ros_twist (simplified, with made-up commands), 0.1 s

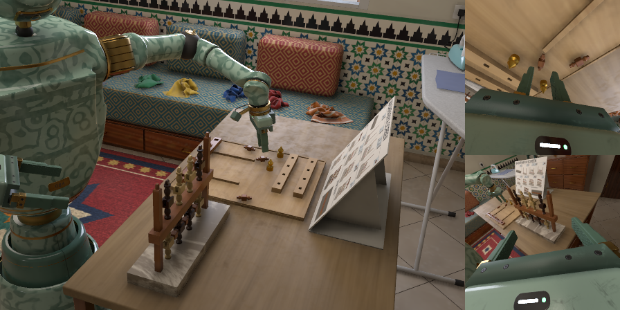R 462 -157 264, 36 88 -33, 93 -38 0, 110. L 345 599 63, 9 15 -98, -84 55 1, 34. Base. Camera 1219 -505 752, -60 66 -46, 72 69 6

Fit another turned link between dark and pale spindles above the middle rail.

right_twist: {linear: {x: 0.000, y: 0.000, z: 0.000}, angular: {x: 0.00, y: 0.00, z: 0.00}}
right_gripper: {position: 0.110}
left_twist: {linear: {x: 0.003, y: -0.004, z: 0.000}, angular: {x: 0.00, y: 0.00, z: 0.00}}
left_gripper: {position: 0.034}
cmd_vel: {linear: {x: 0.000, y: 0.000}, angular: {z: 0.00}}
